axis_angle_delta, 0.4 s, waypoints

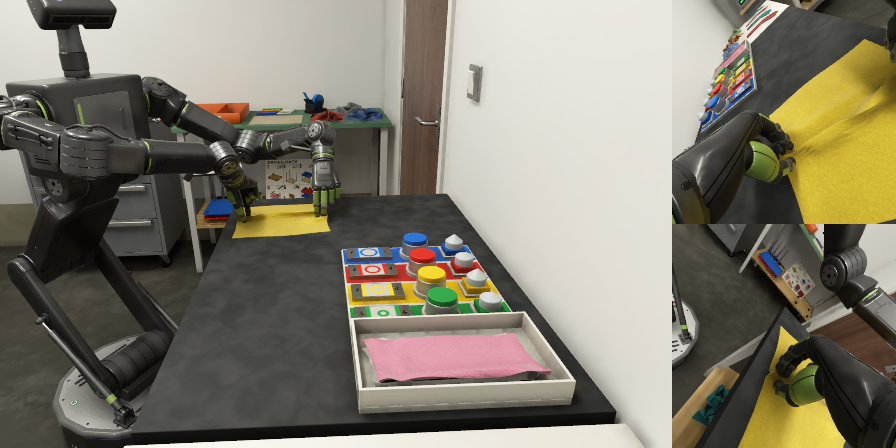R 426 122 17, 14 11 -98, -50 87 3, 12, tips 15 34 124, 24 64 126, 6 59 125, -10 41 65, -21 39 59. L 597 243 15, -1 -1 -100, -55 84 -1, 10, tips 16 -33 124, 24 -58 125, 6 -58 125, -10 -40 65, -21 -39 59. Base. Camera 1215 -838 494, -43 82 -38, 89 46 -2

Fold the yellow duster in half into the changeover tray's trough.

right position: 0.3 -0.5 -0.3; rotation: -0.85 -0.53 -0.01 0.4; gripper: 0.0; thumb: 0.1 0.7 -0.3; index: -0.1 -0.7 -0.2; middle: 0.0 -0.3 -0.2; ring: 0.0 0.0 -0.4; little: 0.0 0.0 -0.4
left position: 0.1 -0.1 -0.2; rotation: 0.78 0.62 -0.05 0.7; gripper: 0.0; thumb: -0.1 -0.6 0.1; index: 0.0 0.7 0.0; middle: 0.0 0.7 0.0; ring: 0.0 0.0 0.1; little: 0.0 0.0 0.1
base: 0.0 0.0 0.0
